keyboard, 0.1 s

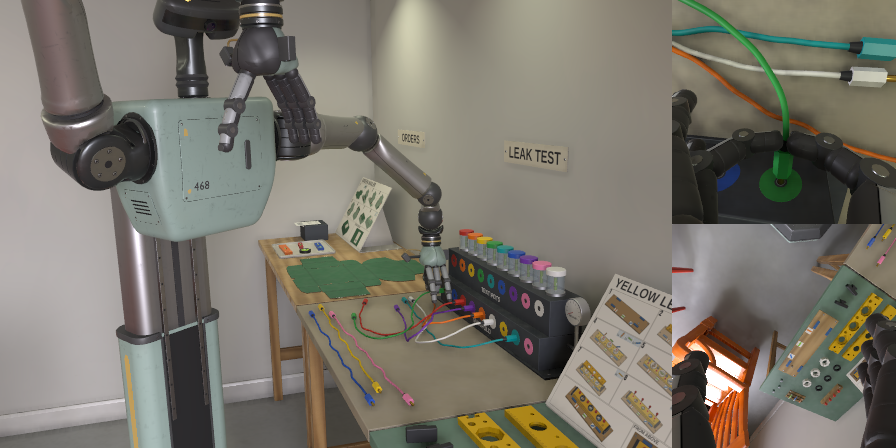R -98 45 876, 0 100 0, 67 0 75, 126, tips 0 -75 145, 23 74 147, 0 74 147, -23 74 147. L 273 584 1788, 0 99 -13, -19 13 97, 2, tips 0 11 129, 23 -77 145, 0 -8 131, -23 -77 145. Base. Camera 628, -1 20 98, 100 4 0

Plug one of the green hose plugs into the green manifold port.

L> d3 s1 x2 middle 0 1 -1
